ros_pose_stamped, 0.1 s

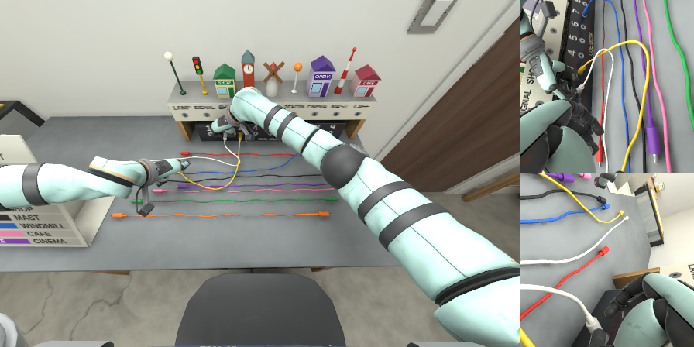R 629 132 51, 38 1 -93, -3 100 0, 10, tips 16 22 90, 15 53 92, 5 38 53. L 457 265 53, 29 31 -90, -72 69 0, 30, tips 13 -10 91, 13 -69 91, 5 -36 62. Base. Head 0 46. Camera 170 2 500, 55 0 -84, 0 -100 0
right_pose: {position: {x: 0.6285, y: 0.1316, z: 0.0506}, orientation: {x: -0.015, y: 0.981, z: 0.002, w: 0.193}}
right_gripper: {position: 0.0103}
right_thumb: {thumb_x: 0.0164, thumb_y: 0.0222, thumb_z: 0.0898}
right_index: {index_x: 0.0148, index_y: 0.0527, index_z: 0.0916}
right_middle: {middle_x: 0.0055, middle_y: 0.0375, middle_z: 0.0533}
left_pose: {position: {x: 0.4566, y: 0.2649, z: 0.0528}, orientation: {x: -0.385, y: 0.897, z: 0.087, w: 0.200}}
left_gripper: {position: 0.0300}
left_thumb: {thumb_x: 0.0128, thumb_y: -0.0098, thumb_z: 0.0907}
left_index: {index_x: 0.0128, index_y: -0.0685, index_z: 0.0914}
left_middle: {middle_x: 0.0055, middle_y: -0.0363, middle_z: 0.0620}
base: {forward: 0.0000, left: 0.0000, turn_left: 0.000}
head: {pan: 0.003, tilt: 0.798}

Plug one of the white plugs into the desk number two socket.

right_pose: {position: {x: 0.6113, y: 0.1087, z: 0.0662}, orientation: {x: -0.001, y: 0.981, z: 0.003, w: 0.193}}
right_gripper: {position: 0.0235}
right_thumb: {thumb_x: 0.0142, thumb_y: 0.0144, thumb_z: 0.0909}
right_index: {index_x: 0.0132, index_y: 0.0641, index_z: 0.0906}
right_middle: {middle_x: 0.0055, middle_y: 0.0361, middle_z: 0.0595}
left_pose: {position: {x: 0.4486, y: 0.2268, z: 0.0556}, orientation: {x: -0.273, y: 0.938, z: 0.058, w: 0.207}}
left_gripper: {position: 0.0296}
left_thumb: {thumb_x: 0.0123, thumb_y: -0.0099, thumb_z: 0.0906}
left_index: {index_x: 0.0126, index_y: -0.0687, index_z: 0.0914}
left_middle: {middle_x: 0.0055, middle_y: -0.0371, middle_z: 0.0614}
base: {forward: -0.0002, left: 0.0001, turn_left: 0.000}
head: {pan: 0.005, tilt: 0.796}
